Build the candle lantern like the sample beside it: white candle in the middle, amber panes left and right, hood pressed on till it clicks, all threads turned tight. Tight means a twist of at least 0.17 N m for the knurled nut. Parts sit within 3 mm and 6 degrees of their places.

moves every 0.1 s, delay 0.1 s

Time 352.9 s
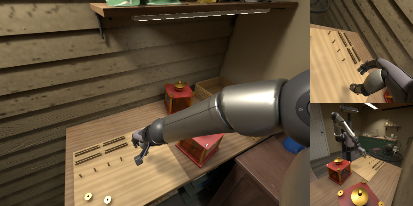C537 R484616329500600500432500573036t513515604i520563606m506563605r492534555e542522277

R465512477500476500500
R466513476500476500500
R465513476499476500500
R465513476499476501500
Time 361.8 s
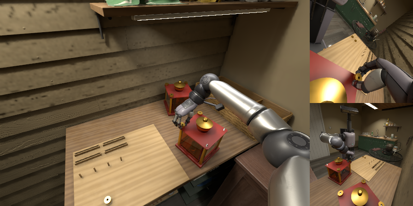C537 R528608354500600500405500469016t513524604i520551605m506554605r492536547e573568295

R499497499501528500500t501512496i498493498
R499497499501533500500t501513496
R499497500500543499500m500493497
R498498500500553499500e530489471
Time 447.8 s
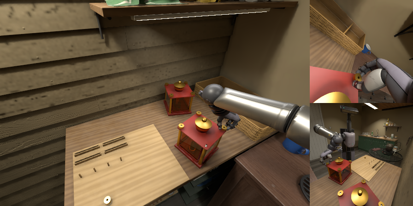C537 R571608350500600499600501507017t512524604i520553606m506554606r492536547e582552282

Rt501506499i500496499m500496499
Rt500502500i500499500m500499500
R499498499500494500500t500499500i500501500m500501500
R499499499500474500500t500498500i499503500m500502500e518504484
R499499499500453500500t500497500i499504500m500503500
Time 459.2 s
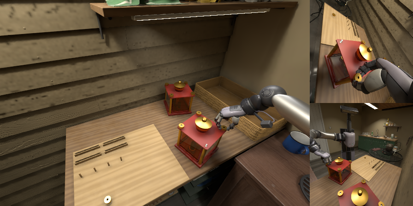C537 R571608350502600499416502554017t513524604i520553606m505555606r492534554e597564269

R499499500502566501500
R499499500502564500500r500500498
R499499500502563500500r500500498
R499499500502563500500r500500498e494485506
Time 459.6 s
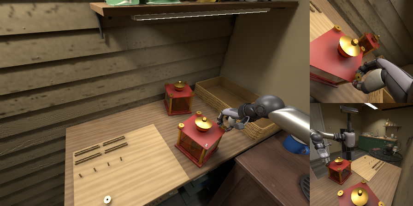C537 R571608350501600498485502599016t513525604i520553605m506554606r492534551e601562258

R499498500501566500500
R499498500501569500500r500500498
R499498500501570499500e470473538
R500498500501571499500
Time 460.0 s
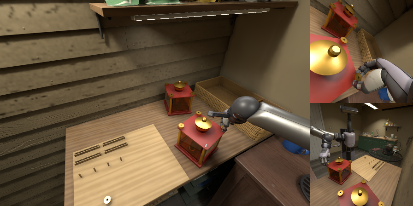C537 R571608350499600498550502587016t512525604i520553605m506554606r492534549e598556263

R500498499501571499500r500501499
R499498499501569499500
R498498499501552499500t501509498i499496499m499494498
R498498499501530499500t502511497i499495498m499494497r499501499
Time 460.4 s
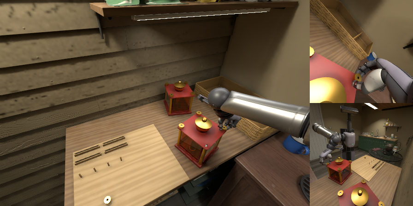C537 R571608350499600499597501524017t512524604i520552605m506554606r492535548e585549277

hold
Rt502508498i499496498
Rt501506498i499497499m500495498r500501499
hold
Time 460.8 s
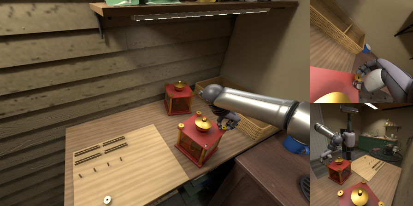C537 R571608350499600500600501507017t512524604i520553605m505554606r491537547e580548282

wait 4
Rt501504499i499498499m500497499
R498497498500496500500t500501500i500499500m500499500e504503498
R498497499500477500500t500499500i500501500m500501500e516503486
R499498499500455500500t500497500i500502500m500502500
R499498498500438500500t500496500i500504500m500503499
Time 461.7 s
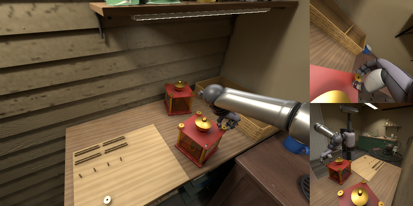C537 R571608350499600500598501520019t512523604i520554605m505556606r491537546e584549278

R499499498500431500500t500495500i500506500m500506499r500499501e543519455
R499499498500429500500i500505500r500498505
R499500499500430500500t500498501m500503500r500498506
R499499499500431500500i500502500r500499506
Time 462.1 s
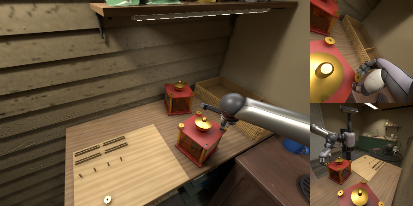C537 R571608350499600499563502578029t512519604i520559605m505561605r491535548e594553267

R498499499501433500500r500499504
R499499500501435500500r500499503
R500499500501437500500
R500499501501437500500e498510511
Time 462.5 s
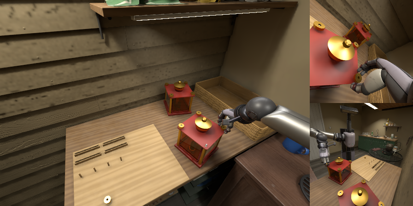C537 R570608350500600498481502598031t512518605i520561605m505561605r491533555e601562258

R499499500501436500500m501500500
R498499500501433501500
R498499500501431501500
R497498500501429502500
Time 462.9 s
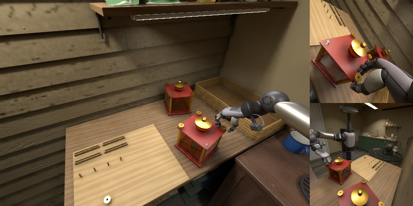C537 R571608350502600499426502567031t512518605i520561605m505561605r491533555e599563264

R497498500500428501500
R497498500500439502500t500506500i500495500m500495500
R498499499500461501500
R499499499t500506500i500495500m500495500
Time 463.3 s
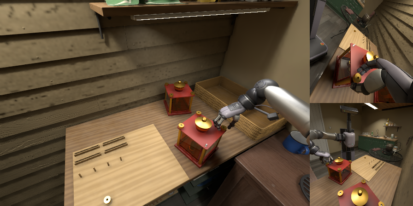C537 R571608350501600500400501494029t512519605i520560605m506560605r491533555e587563281

Rt500501500i500495500m500495500
R500499498500511499500i500495500m500495500
R499499499500533499500i500495500m500495500e528500471
R499499499500554499500i500495500m499500500
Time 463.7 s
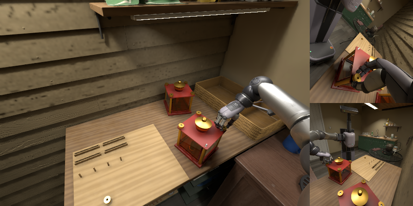C537 R571608350501600500401501484020t512521605i520553605m506554606r491533555e587563282

R500498499501566499500t501507499i499499500m499498499
R500499499501569500500t501512497i499497498m499495497r500501498
R499499500502569500500t501515496i498494497m500492497r500500497
R498499500502568501500t501512496i498492497
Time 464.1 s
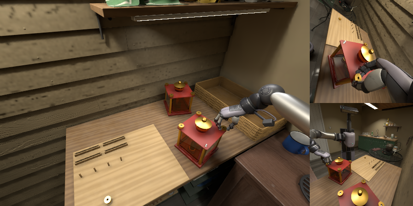C537 R571608350502600499416502554017t512524604i520553605m505554605r491534554e599563265

R498498500502566500500t501511497r500500498
R498498500502564501500m500492497r500500498
R499498500502563500500r500500498
R499498500502563500500
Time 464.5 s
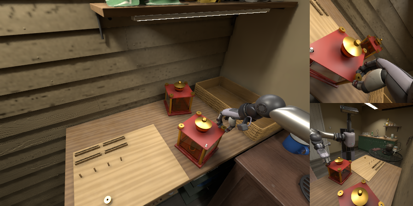C537 R571608350501600498476502597016t512525604i520553605m505554606r491534551e601560258

R499498500501566500500r500501498
R500498500501568500500
R500498500501571499500
R500498499501571499500r500501498
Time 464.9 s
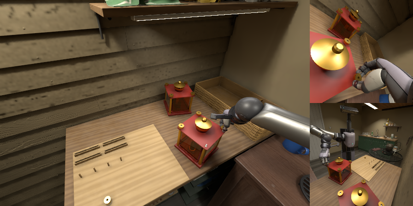C537 R570609350499600498549502587016t512525604i520553605m505554606r491535549e593550266

R499498499501571499500t501508498i499495499m500494498e455480544
R499498499501569499500t500507498m500495498
R498498498501552499500t500503499i500498499m500498499r500500501
R498498498500528499500t500501500i500501500m500501500r500499501
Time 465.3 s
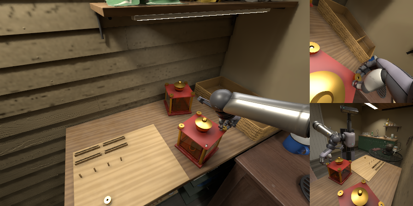C537 R571608350499600499597501524017t512523605i520553605m505554606r491535547e579544280

R499498498500492500500t500499500i500502500m500502500e506501496
R499498498500462500500t501497500i500503500m500503500
R499499499500441500500t500496500i500504500m500504500e540509463
R499499499500432500500t500495500i500505500m500506500r500500503
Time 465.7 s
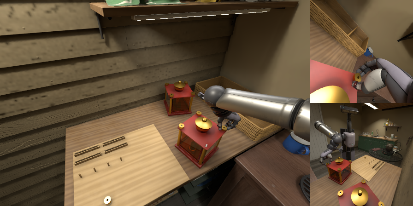C537 R571608350499600499594501533022t512522605i520556605m505557606r491534548e584545275

R498499499500429500500m500504500r500499505
R498499499500429500500
R498499499501431500500r500500504e533535465
R498499499501433500500t501500500
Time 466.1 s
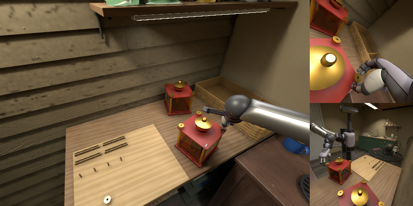C537 R571608350500600498540502591031t512518605i520560606m505561606r491533553e597553262

R499499500501435500500
R500499500501437500500
R500499500501437500500
R500499500501437500500
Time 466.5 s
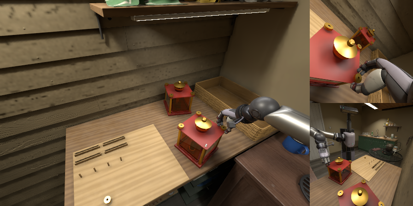C537 R570608350501600499476501597031t513518605i520561606m505561606r491534555e601560258

R499499500500435501500
R498499500500433501500r500500501e480504541
R497498500500430501500
R497499500501429502500
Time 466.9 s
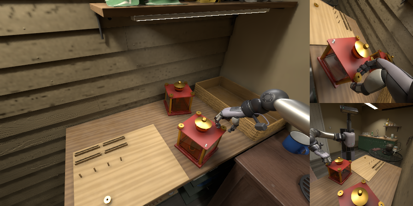C537 R571608350502600499417502556031t513518605i520561606m505561606r491534555e597561267

R497498500501434502500t500505500i500494500m500494500
R497499499501454502500
Rt500505500i499494500m500494499
R500499498500493500500t499500500i499494500m500494499
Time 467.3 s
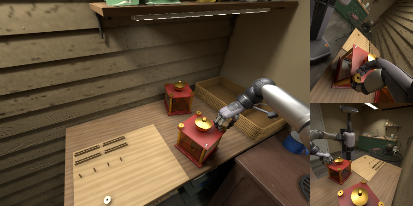C538 R570608350500600501402500481023t513521605i520556606m505556606r491534556e584563284

R500498499500500499500i500494500m500494500
Ri500494500m500495500
Rt501504499i500497499m500499499
Rt501510498i499496498m500498498r500500498
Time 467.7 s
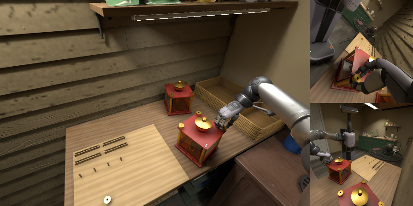C537 R570608350500600500402500479019t512520605i520551606m505551606r491534556e584563285

Rt502514496i499494497m500497497
R500499499t501514497m500495498r500500497
Ri498491497
Rm499494498r500500498
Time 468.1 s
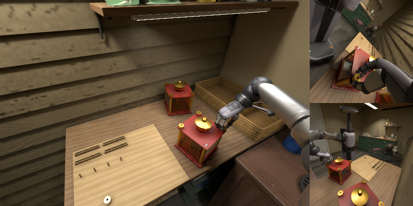C537 R571608350500600500402500479016t512523604i521552606m506552605r491534553e584563285

Rr500500498
R500499498r500500498
hold
Rr500500498
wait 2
R500499499500523500500r500501498
